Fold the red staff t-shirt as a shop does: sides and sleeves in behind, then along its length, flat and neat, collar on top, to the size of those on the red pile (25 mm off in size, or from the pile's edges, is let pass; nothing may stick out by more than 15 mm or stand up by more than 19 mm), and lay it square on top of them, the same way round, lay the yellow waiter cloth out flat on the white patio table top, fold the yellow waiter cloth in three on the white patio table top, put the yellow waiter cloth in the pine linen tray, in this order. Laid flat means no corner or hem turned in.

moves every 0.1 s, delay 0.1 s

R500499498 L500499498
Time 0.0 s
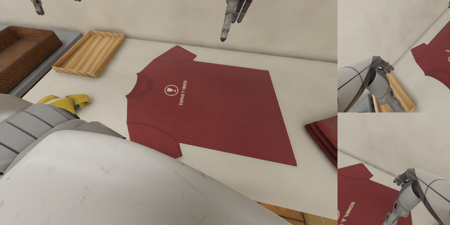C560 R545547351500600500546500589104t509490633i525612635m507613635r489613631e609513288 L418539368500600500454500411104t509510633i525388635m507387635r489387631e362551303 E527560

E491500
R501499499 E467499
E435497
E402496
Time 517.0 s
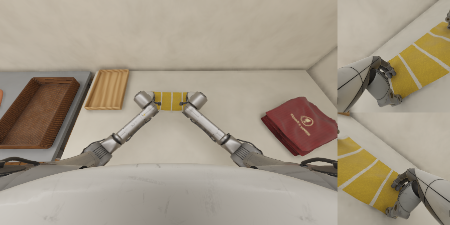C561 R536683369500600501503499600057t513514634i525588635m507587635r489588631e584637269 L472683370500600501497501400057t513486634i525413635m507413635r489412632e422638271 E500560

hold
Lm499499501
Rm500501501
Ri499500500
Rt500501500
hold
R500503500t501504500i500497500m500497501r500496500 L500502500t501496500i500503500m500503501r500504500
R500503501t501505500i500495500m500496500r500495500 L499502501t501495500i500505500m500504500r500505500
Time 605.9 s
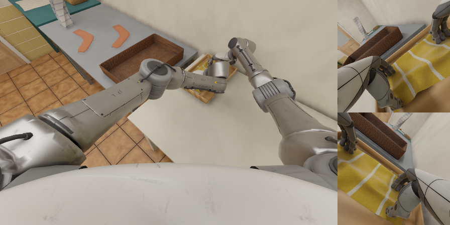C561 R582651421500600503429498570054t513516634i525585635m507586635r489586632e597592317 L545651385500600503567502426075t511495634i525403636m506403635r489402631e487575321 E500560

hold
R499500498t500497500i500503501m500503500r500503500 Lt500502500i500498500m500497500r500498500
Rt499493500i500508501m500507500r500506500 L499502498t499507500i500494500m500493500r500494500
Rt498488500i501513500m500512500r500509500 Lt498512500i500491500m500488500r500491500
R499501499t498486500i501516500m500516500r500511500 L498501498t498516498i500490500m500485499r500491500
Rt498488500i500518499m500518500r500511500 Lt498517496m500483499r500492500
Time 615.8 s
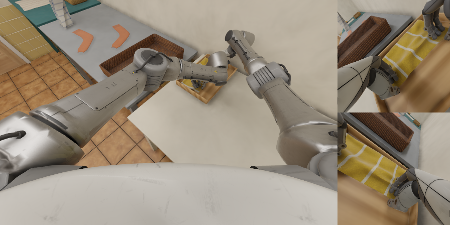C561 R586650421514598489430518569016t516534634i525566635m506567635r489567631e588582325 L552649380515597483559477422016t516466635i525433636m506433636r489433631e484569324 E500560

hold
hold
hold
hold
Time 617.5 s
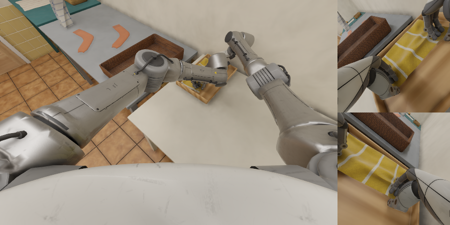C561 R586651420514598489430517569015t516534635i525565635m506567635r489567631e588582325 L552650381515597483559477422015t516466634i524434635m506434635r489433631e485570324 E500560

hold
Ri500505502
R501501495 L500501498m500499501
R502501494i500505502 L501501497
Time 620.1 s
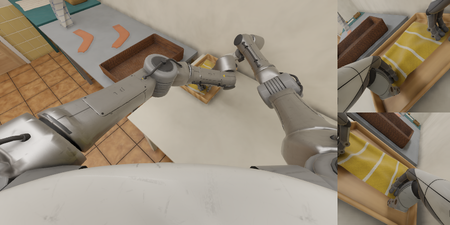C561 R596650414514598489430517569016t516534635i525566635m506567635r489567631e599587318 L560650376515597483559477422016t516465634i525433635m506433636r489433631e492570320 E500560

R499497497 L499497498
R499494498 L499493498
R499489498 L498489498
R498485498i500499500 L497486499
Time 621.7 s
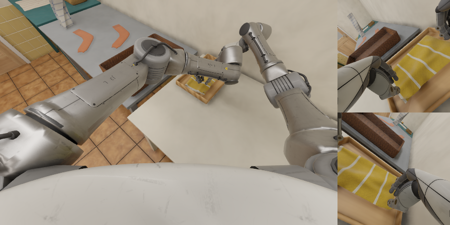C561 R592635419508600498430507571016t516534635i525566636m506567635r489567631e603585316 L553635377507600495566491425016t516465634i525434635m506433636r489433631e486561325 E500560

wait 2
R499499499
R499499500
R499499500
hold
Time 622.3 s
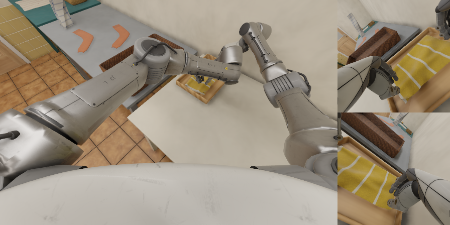C561 R593635419508600498430507571016t516534635i525566636m506567635r489567631e602585317 L553635377507600494566491425016t516465634i525434635m506433636r489433631e486561325 E500560

hold
R497498499500501500500 L497498497500501500500
R495498501500503501500 L494497496500502500500e495496503
R491498503500505501500 L489495494501505500500e487493509
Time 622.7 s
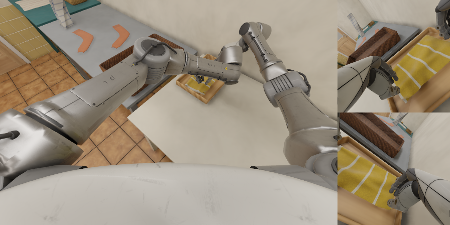C561 R592635419508600497431507572016t516534635i525566636m506567635r489567631e601585317 L553635377507600494565491425016t516465634i525434635m506433636r489433631e484560326 E500560

R488499505500506500500 L485493492501507500500
R485499506501508500500 L482492491500508501500
R483499507501509501500 L481491490500510501500
R483500507500509501500 L481491489501511501500
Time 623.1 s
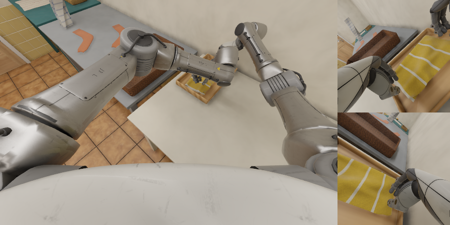C561 R587635422506600497439506579016t516534635i525566636m506567635r489567631e599586318 L547632374506600495556493418016t516465634i525434635m506433636r489433631e473556332 E500560

R483500507500510501500 L481492490501510501500
R482501506501510501500 L482493490500510501500
R483501505501510500500 L483494491500510501500
R484502504501510500500 L485494492501510501500e479491504
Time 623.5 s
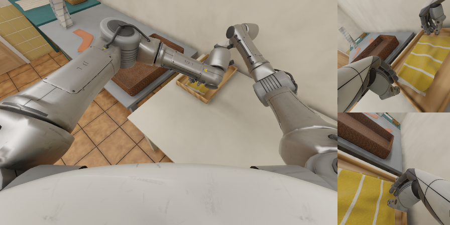C561 R580636426504600496451505587016t516534635i525566636m506567635r489567631e594588320 L539629370504600496543495410016t516465634i525434635m506433636r489433631e461552335 E500560

R483503504501510500500 L486495492501510501500e483492504
R483504503500511499500 L487496493501509501500e484492503
R482506503500511499500 L488496494501509501500e486495503
R483506503501510500500e484503504 L489495494502509501500
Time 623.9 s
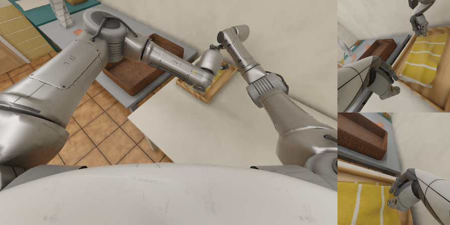C561 R573638429503600495466506594016t516534635i525566636m506567635r489567631e589591320 L533627367502600498529498404016t516465634i525434635m506433636r489433631e453548337 E500560

R484510501501509500500 L488497492501510501500
R489510501501507500500 L487496493501510501500
R492515499500504500500 L488498493501510501500
R496515499 L490497495500509500500
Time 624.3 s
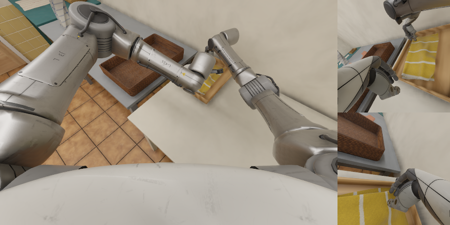C561 R568643430502600495478505597016t516534635i525566636m506567635r489567631e584593321 L528626365500600500514500401016t516465634i525434635m506433636r489433631e446546338 E500560

R498515499 L492498495500507500500
R499511499 L494498496500505500500
R500505498
R500501498 L498499499499501500500
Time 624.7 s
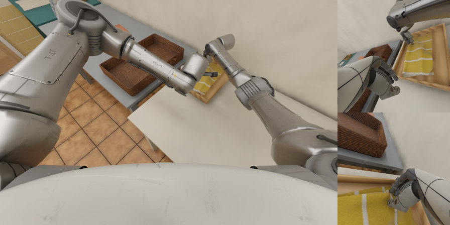C561 R567649430502600495479505598016t516534635i525566636m506567635r489567631e582595320 L526625364500600501505501400016t516465634i525434635m506433636r489433631e442545338 E500560

hold
hold
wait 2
R499499498
R499500498
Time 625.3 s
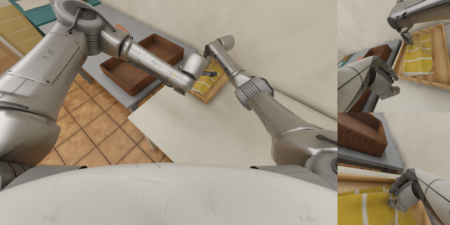C561 R567650430502600495478505598016t516534635i525566636m506567635r489567631e582595320 L525625364500600500504500400016t516465634i525434635m506433636r489433631e442545338 E500560

R499502498
R499503498
R499503498i500501500
R499503498r500501500
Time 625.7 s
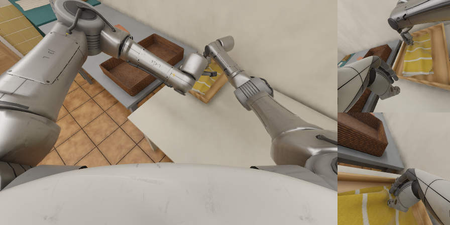C561 R567651430502600496478505598015t516534635i525566635m506566635r489567631e582595321 L526625364500600500504500400016t516465634i525434635m506433636r489433631e442545338 E500560

hold
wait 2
R500503497i500502501m501501501
hold
Rt500501499i500503500m501502501
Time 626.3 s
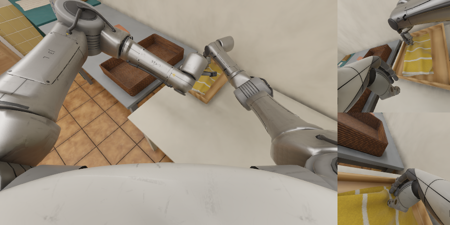C561 R567651431502600496478504598015t516534635i525566635m507566635r489567631e582595321 L526626364500600500504500400016t516465634i525434635m506433636r489433631e442545338 E500560

Ri500503500m500502501
hold
R499502498
Rt500502500i500501501m500501501r500497500
Rt500506499i500498500m500499500r500495500
Rt501510497i500496499m500498499
Rt500508498m500498500r500496500
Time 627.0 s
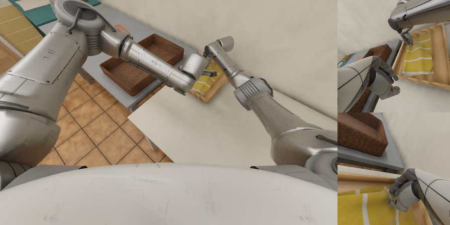C561 R567651431502600496478504598008t517540633i525564635m507565634r489564631e582595321 L526626364500600500504500400016t516465634i525434635m506433636r489433631e442545338 E500560

R500502497t500503499
Rt498491503i500504502m500503502r500505500
Ri500505502m500505502r500507500
Ri500505502m500505502
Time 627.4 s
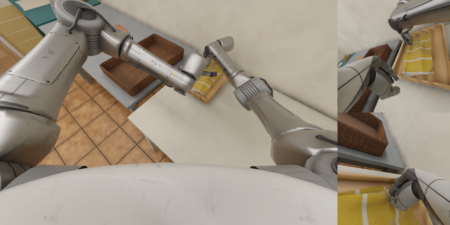C561 R567651430502600496478504598010t516537634i524564635m507564634r489566631e582595321 L526625364500600500504500400016t516465634i525434635m506433636r489433631e442545338 E500560

Ri501505502m500505502r500502500
Ri501505501r500499500
R499499499500500500500t500497500i501506501m500505501
Rm500505502
R499499498
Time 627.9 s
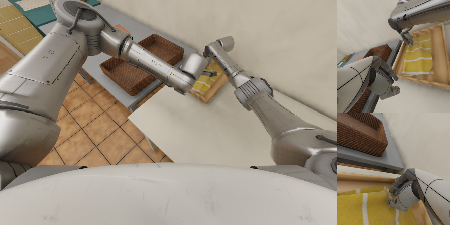C561 R567651430502600496478504598017t516534634i525568635m506568635r489567631e582595321 L526626364500600500504500400016t516465634i525434635m506433636r489433631e442545338 E500560

R499495497499500499500t500501500
R500491498499501499500t500501500m500502501
R500487500i500499500m500501500
R501486501500502500500i500497500m500498499
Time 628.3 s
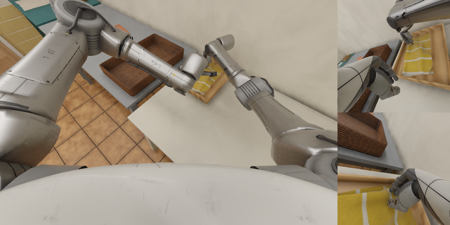C561 R567648430503600495479505598019t516534634i525570636m506570637r489567631e582594321 L526626364500600500504500400016t516465634i525434635m506433636r489433631e442545337 E500560

R503490505500504499500m500497499
R506494508500506498500
R506496509500507498500
R506497509500507498500
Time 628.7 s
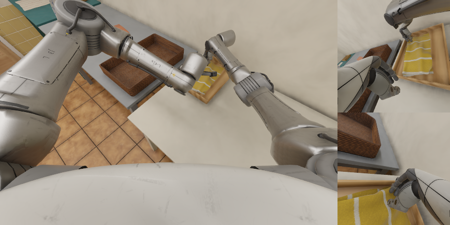C561 R570645434504600494488506599016t516534634i525567636m506567636r489567631e579590324 L525625364500600500504500400016t516465634i525434635m506433636r489433631e442545338 E500560

R505497508501507498500
R504497505501506498500
R503497502
R501498500500502499500
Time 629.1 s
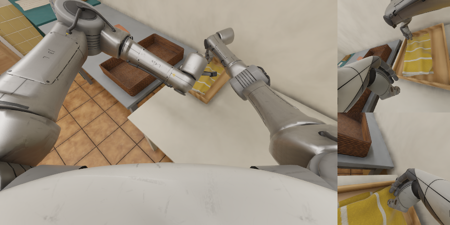C561 R573645437506600494496506600016t516534634i525567636m506567636r489567631e574585327 L526625363500600500504500400016t516465634i525434635m506433636r489433631e442545337 E500560

R500498499
hold
hold
hold
hold
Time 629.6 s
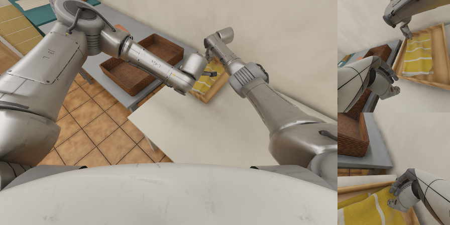C561 R573645438506600494497506600016t516534634i525567636m506567636r489567631e573584328 L526625363500600500504500400016t516465634i525434635m506433636r489433631e442545338 E500560

hold
R499498495
hold
hold
hold
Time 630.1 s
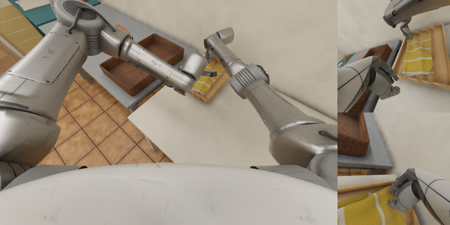C561 R573645438506600494497506600016t516534634i525567636m506567636r489567631e574585327 L525625363500600500504500400016t516465634i525434635m506433636r489433631e442545338 E500560

R498500497
R498501497
R498503498
R497506499501499501500
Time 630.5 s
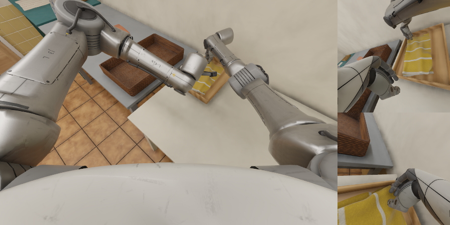C561 R573646438506600494497506600016t516534634i525567636m506567636r489567631e572584328 L525625363500600500504500400016t516465634i525434635m506433636r489433631e442545338 E500560

R497507499
R497506498
R497503497
R498501496
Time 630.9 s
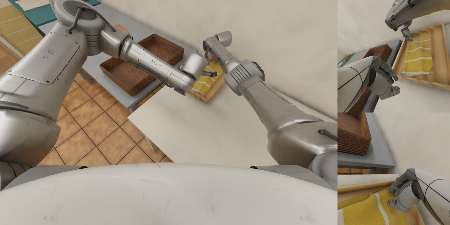C561 R572650439505600495496506600016t516535634i525567636m506567636r489567631e567582329 L526626363500600500504500400016t516465634i525434635m506433636r489433631e442545337 E500560

hold
R499499495
Ri500500499
hold
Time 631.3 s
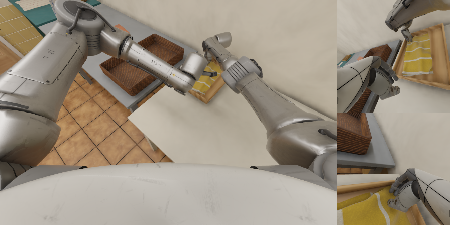C561 R572650439505600495496505600016t516535634i525566636m506567636r489567631e565580330 L526625364500600500504500400016t516465634i525434635m506433636r489433631e442545338 E500560

Ri499500500
hold
R499500494
R499502494
R500502494
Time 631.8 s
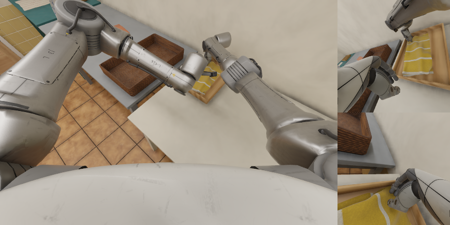C561 R572650440505600495496505600015t516535634i524566635m506567635r489567631e564579331 L526625364500600500504500400016t516465634i525434635m506433636r489433631e442545338 E500560

R500503494i501501500
hold
Ri501502500
hold
